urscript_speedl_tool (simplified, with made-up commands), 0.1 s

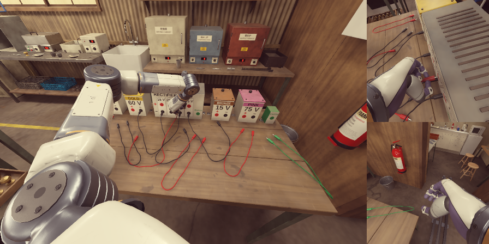R 522 245 107, 4 86 51, 100 0 -9, 22, tips 15 29 124, 21 65 126, 4 65 125, -12 66 122, -28 68 109. L -23 460 631, 26 88 39, 96 -29 2, 1, tips 16 -35 106, 19 -56 108, 7 -45 62, -10 -43 56, -22 -42 51. Base. Head 39 41. Camera 547, 0 66 75, 100 0 0

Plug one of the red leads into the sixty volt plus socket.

right: speedl(in_tool([0.000, 0.000, 0.000, 0.00, 0.00, 0.00]), a=5)
right: rq_move(198)
right: set_thumb([0.000, 0.000, 0.000])
right: set_index([0.000, 0.000, 0.000])
right: set_middle([0.000, 0.000, 0.000])
right: set_ring([0.000, 0.000, 0.000])
right: set_little([0.000, 0.000, 0.000])
left: speedl(in_tool([0.025, 0.007, 0.007, 0.01, -0.04, -0.01]), a=5)
left: rq_move(255)
left: set_thumb([0.005, -0.015, -0.015])
left: set_index([0.005, 0.015, -0.020])
left: set_middle([0.000, 0.000, 0.000])
left: set_ring([0.000, 0.000, 0.000])
left: set_little([0.000, 0.000, 0.000])
set_base([0.000, 0.000, 0.00])
set_head([0.00, 0.00])
